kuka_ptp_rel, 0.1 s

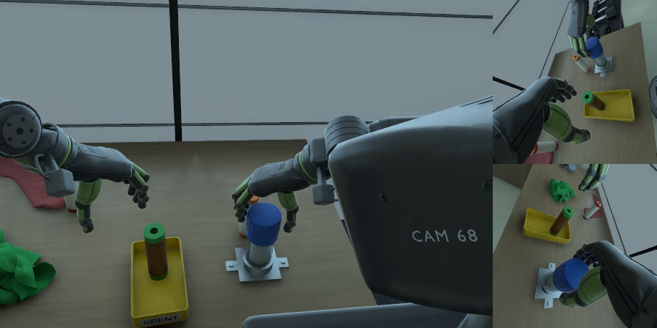R joints 102 27 -103 107 -93 44 -163, 432 40 139, 0 0 -100, 39 92 0, 72, tips 15 4 124, 21 90 125, 4 91 125, -12 91 122, -28 91 109. L joints 88 81 -73 115 109 -69 -22, 403 294 206, 0 0 -100, -57 82 0, 74, tips 15 -2 125, 21 -91 125, 4 -91 125, -12 -91 121, -28 -93 108. Torso joints 371. Base. Camera -54 178 671, 77 -15 -63, -13 -99 8

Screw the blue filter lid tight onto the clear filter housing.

R: PTP_REL {A1 -0.14, A2 0.01, A3 -0.03, A4 -0.05, A5 -0.10, A6 -0.05, A7 -0.05}
R: GRIP(62.9)
R: SET_thumb({thumb_x 0.1, thumb_y 2.5, thumb_z 0.0})
R: SET_index({index_x 0.0, index_y -3.0, index_z 0.0})
R: SET_middle({middle_x 0.0, middle_y -2.4, middle_z 0.0})
R: SET_ring({ring_x 0.0, ring_y -2.1, ring_z 0.0})
R: SET_little({little_x 0.1, little_y -3.1, little_z 0.5})
L: GRIP(74.0)
